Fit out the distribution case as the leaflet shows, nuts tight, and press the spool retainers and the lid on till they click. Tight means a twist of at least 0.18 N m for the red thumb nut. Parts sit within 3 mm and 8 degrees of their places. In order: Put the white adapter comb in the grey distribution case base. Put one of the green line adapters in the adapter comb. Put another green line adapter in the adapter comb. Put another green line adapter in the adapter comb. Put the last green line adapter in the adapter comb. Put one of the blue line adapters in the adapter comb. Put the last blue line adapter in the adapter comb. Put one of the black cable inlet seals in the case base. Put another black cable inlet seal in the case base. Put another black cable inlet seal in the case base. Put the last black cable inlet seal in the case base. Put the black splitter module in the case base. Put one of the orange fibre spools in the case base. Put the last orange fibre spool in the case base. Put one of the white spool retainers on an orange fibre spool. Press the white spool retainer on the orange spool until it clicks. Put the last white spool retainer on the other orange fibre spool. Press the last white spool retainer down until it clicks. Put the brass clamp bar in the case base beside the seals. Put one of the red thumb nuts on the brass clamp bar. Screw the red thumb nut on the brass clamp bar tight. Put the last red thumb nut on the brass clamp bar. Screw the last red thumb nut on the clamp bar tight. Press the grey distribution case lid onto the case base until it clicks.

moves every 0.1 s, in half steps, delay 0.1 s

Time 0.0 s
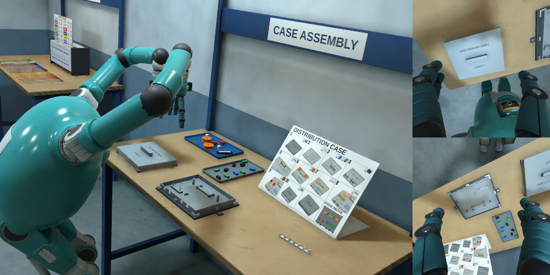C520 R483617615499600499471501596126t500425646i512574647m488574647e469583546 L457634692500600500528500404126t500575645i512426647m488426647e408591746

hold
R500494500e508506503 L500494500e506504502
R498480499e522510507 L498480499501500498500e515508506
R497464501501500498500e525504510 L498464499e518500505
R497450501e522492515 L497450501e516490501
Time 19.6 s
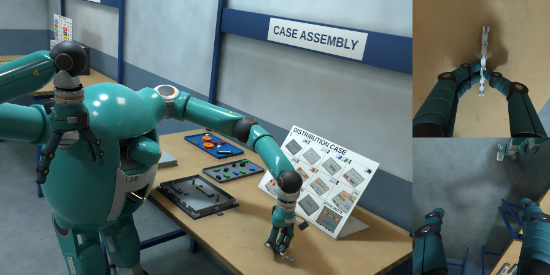C520 R433601459500600500556500583126t500425646i512574647m488574647e367577463 L573691531500600500426500433003t500512646i512492647m488492647e546617599

L496464501500502500500t500492497i500505498m500505498
L472444508500504500500t500493498
L435440519500508502500
L404448527500512502500e517458557
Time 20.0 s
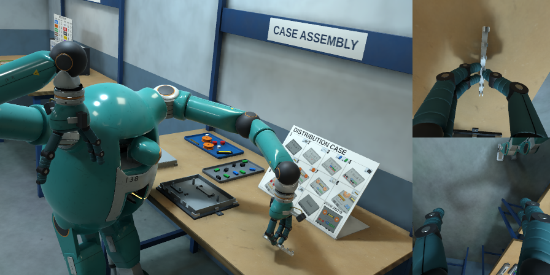C520 R433601459500600500556500583126t500425646i512574647m488574647e367577463 L567681533500600500424500435001t500510645i512492647m488492647e548612606

L387464532500516500500
L390480530500514500500
L415492525502510502500
L450498516502508502500
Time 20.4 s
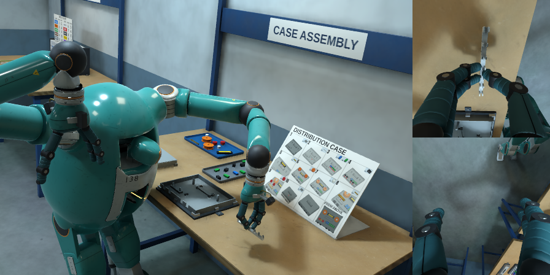C520 R433601459500600500556500583126t500425646i512574647m488574647e367577463 L545675540501600499418500443001t500510645i512492647m488492647e550606614

L478500506
L494500501
hold
hold
B498501503
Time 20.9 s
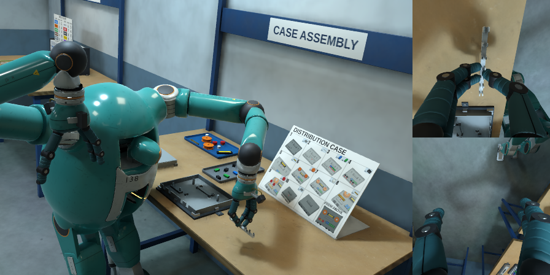C520 R433601459500600500556500583126t500425646i512574647m488574647e367577463 L542675540500600500417500445001t500510645i512492647m488492647e550606615

B489507513
B476515529
B464522542
B457525549
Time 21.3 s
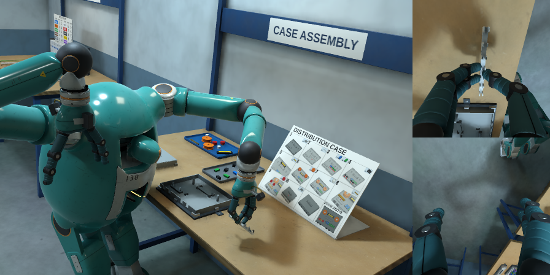C520 R438601466499600501551500586126t500425646i512574647m488574647e372577468 L542676553499600500420500440001t500510645i512492647m488492647e543606633

B458525549
B465521542
B478514527
B492505511
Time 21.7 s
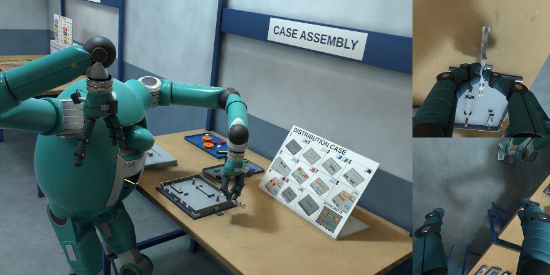C520 R444600488500600500539500592126t500425646i512574647m488574647e379577478 L535675588500600499429499430001t500510645i512492647m488492647e528606664

hold
hold
hold
hold
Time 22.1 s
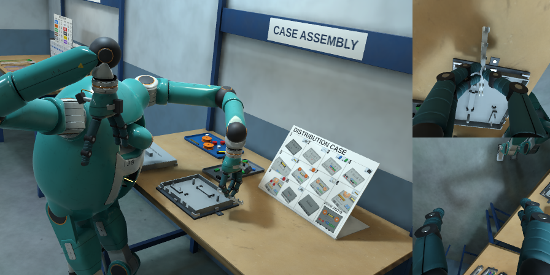C520 R445601487499600500538500592126t500425646i512574647m488574647e380577478 L535676588500600500429500429001t500510645i512492647m488492647e528606663

hold
hold
hold
hold
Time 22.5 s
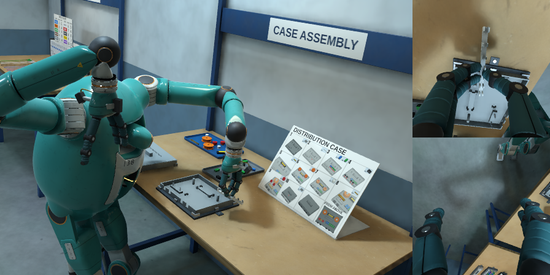C520 R445601487500600500538500592126t500425646i512574647m488574647e379577478 L535675589500600500429500429001t500510645i512492647m488492647e528606663

hold
L482496505500502500500
L462494512500504500500
L431498523500508500500
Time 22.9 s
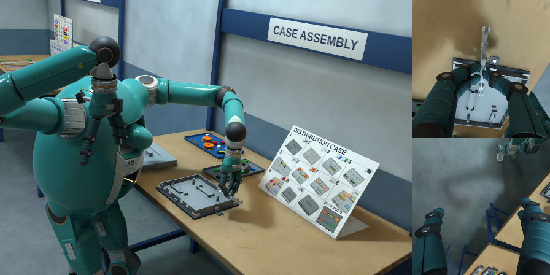C520 R445601488500600500538500592126t500425646i512574647m488574647e379577478 L534675590500600500429500430001t500510645i512492647m488492647e528606664

L406504531500512500500
L394512535500514500500
L399520533502514501500
L426526525501510503500
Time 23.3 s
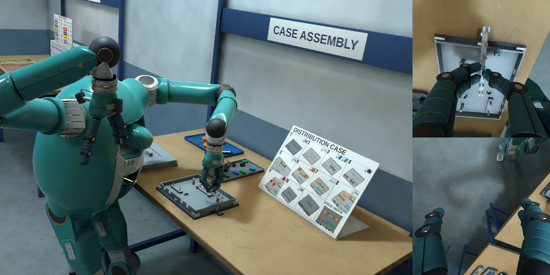C520 R445601488500600500538500592126t500425646i512574647m488574647e379577478 L516676596501600499424500435001t500510645i512492647m488492647e528606669

L460526513499506502500
L484518506
hold
L500500500502500501500
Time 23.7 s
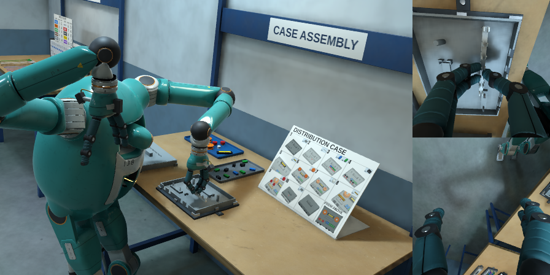C520 R445601488500600500538500592126t500425646i512574647m488574647e379577478 L505681599500600499420500440001t500510645i512492647m488492647e528609670

hold
hold
hold
hold
L503504499496500505500
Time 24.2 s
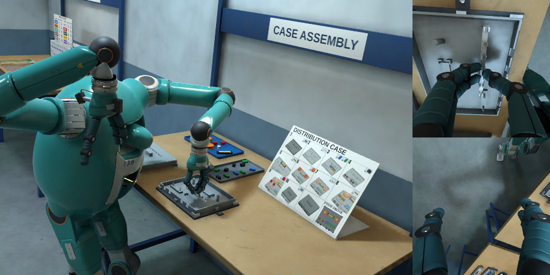C520 R445601488500600500538500592126t500425646i512574647m488574647e379577478 L505681599500600500420500440001t500510645i512492647m488492647e528609670

L503506499492500508500
L502508501491498511500
L502512501491498511500
L502514501494500508500
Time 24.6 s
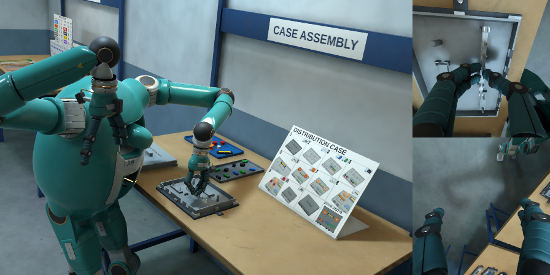C520 R445601488500600500538500592126t500425646i512574647m488574647e379577478 L505682599493600495421492439001t500510645i512492647m488492647e527612675

L502516501
L500518500
L500520500
L500516500
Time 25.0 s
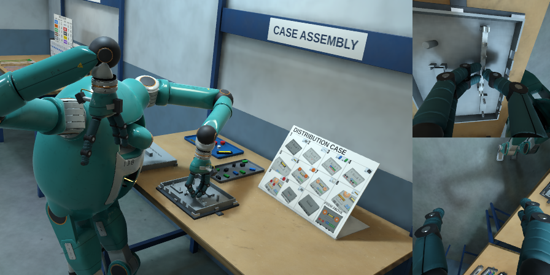C520 R445601488500600500538500592126t500425646i512574647m488574647e379577478 L505685599491599493421489439001t500510645i512492647m488492647e526613675

L500512500e501500498
L500508500
hold
hold
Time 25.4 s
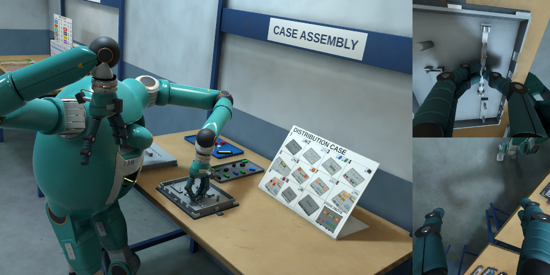C520 R445601488500600500538500592126t500425646i512574647m488574647e379577478 L505688599491599493421489439001t500510645i512492647m488492647e526614675

L500500500t500495498i500503499m500504499
Lt500498500i500501500m500501500
Lt500501500i500499500m500499500
L500498500t500502500i500498500m500498500
L500496500t500504500i500497500m500497500
L500490500500498500500t500504500i500496500m500496500
L502474505500494500500t500512500i500488500m500488500
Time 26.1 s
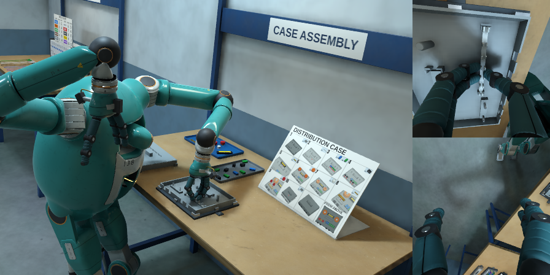C520 R445601488500600500538500592126t500425646i512574647m488574647e379577478 L505687599491599493421489439006t500513646i512490647m488490647e526614675

L504460515501484498500t500511500i500487500m500487500
L510460537501458498500
L516470559501432498500
L520480574503418499500
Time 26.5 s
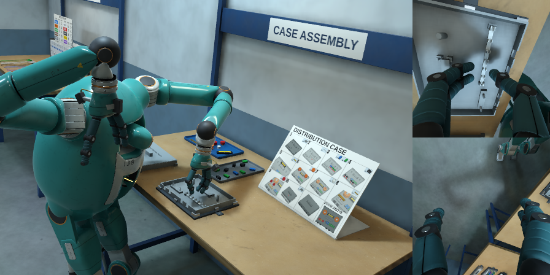C520 R445601487500600500538500592126t500425646i512574647m488574647e379577478 L507680605494599492437490423029t500524646i512478647m488478647e524608685

L521486577503414499500
L520490574503412499500e465470576
L520492574504414500500
L520494574504414502500
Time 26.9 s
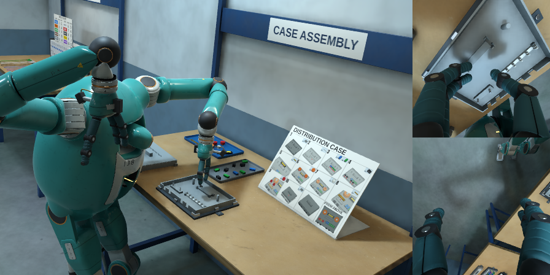C520 R445601488500600500538500592126t500425646i512574647m488574647e379577478 L511677619499600491488491401031t500525646i512476647m488476647e519604698

L520496574504414502500
L522496575504412502500
L522498575504414502500
L520500574504414502500
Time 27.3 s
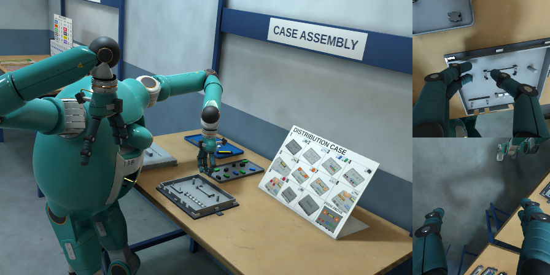C520 R445601488500600500538500592126t500425646i512574647m488574647e379577478 L516676635503600495551494414031t500525646i512476647m488476647e509599711

L523500573504414502500
L523502573501416503500
L522504575501416503500
L521504577501414503500
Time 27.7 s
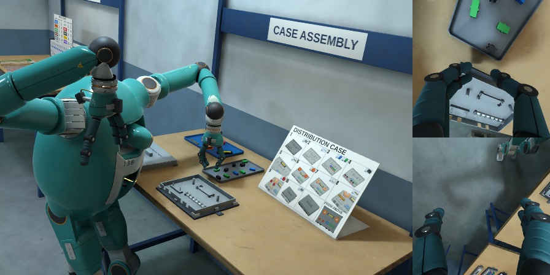C520 R445601488500600500538500592126t500425646i512574647m488574647e379577478 L522676654503600499595497469031t500525646i512476647m488476647e496592723

L523506573501414503500
L521510572501416503500
L519514567499422502500
L515516552499442502500
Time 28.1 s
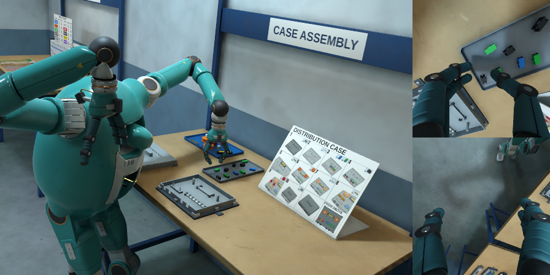C520 R445601488500600500538500592126t500425646i512574647m488574647e379577478 L526678668501600501597499525031t500525646i512476647m488476647e490588726

L509516534499462502500
L505510518500480500500
hold
hold
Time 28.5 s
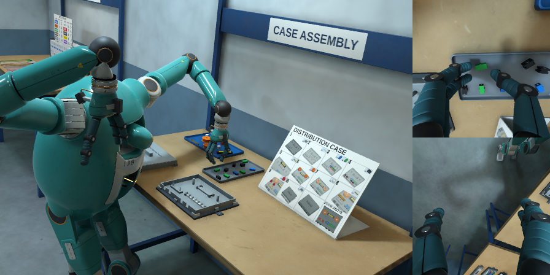C520 R445601488500600500538500592126t500425646i512574647m488574647e379577478 L528681676500600500584500555031t500525646i512476647m488476647e487587728

hold
L502502496500488500500
L504504495500470500500
L508506492500450500500
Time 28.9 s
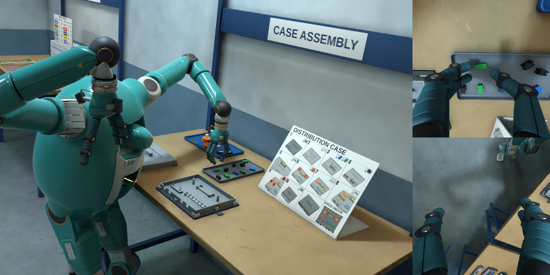C520 R445601488500600500538500592126t500425646i512574647m488574647e379577478 L528681676500600500580500560031t500525646i512476647m488476647e487587728

L510508491500436500500
L508510492500442500500
L505510493500460500500
L502506496500480500500
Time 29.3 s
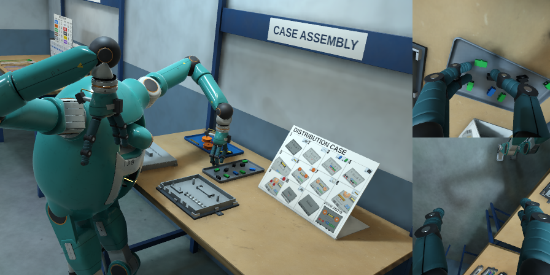C520 R445601488500600500538500592126t500425646i512574647m488574647e379577478 L530683674500600500547500588031t500525646i512476647m488476647e490590727

L501502498
hold
hold
L500506500
L500514500
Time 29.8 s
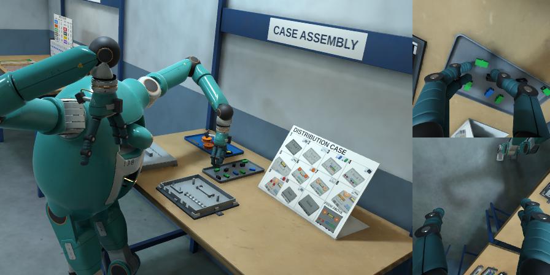C520 R445601488500600500538500592126t500425646i512574647m488574647e379577478 L530684674500600500544500590031t500525646i512476647m488476647e490590726

L500524500e508502497
L500532500498498499500
L500526500
L497518501
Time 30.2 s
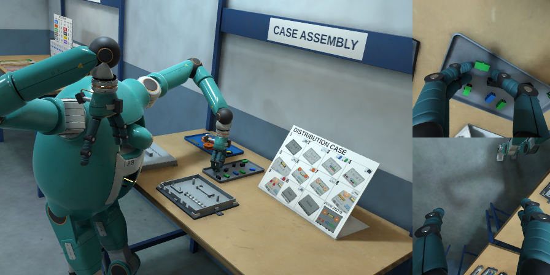C520 R445601488500600500538500592126t500425646i512574647m488574647e380577478 L530689674500600499544501590031t500525646i512476647m488476647e492592726

L500510500
L500504500
hold
hold
Lt500494500i500506500m500506500
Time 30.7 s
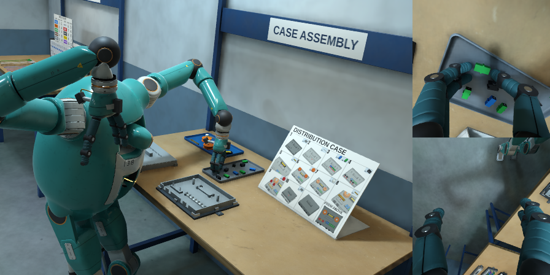C520 R445601488500600500538500592126t500425646i512574647m488574647e379577478 L530690674500600499544501590031t500525646i512477647m488476647e492592725

hold
hold
Lt500496499i500503499m500503499
Lt500494497i500505498m500504498
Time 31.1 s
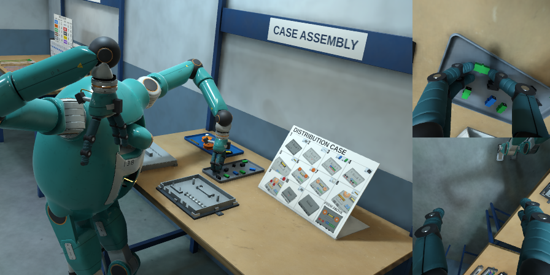C520 R445601488500600500538500592126t500425646i512574647m488574647e379577478 L530690674500600499544501590022t500520646i512480647m488482647e492592725

hold
L499490497500504500500t500494498i500507498m500504499
L499470493500510500500i500506499
L496458474501528498500i500507498
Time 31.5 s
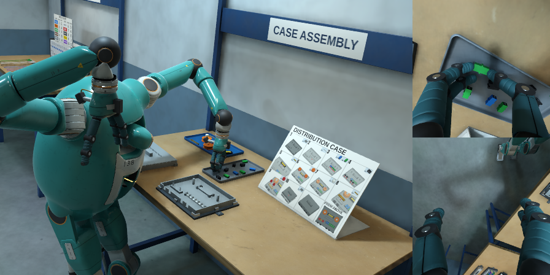C520 R445601488500600500538500592126t500425646i512574647m488574647e380577478 L530688673500600499547501588018t500518645i512480647m488486645e492591726

L489462450501554498500i500508498
L485470433500574500500
L486480426502582501500
L485486424502586501500
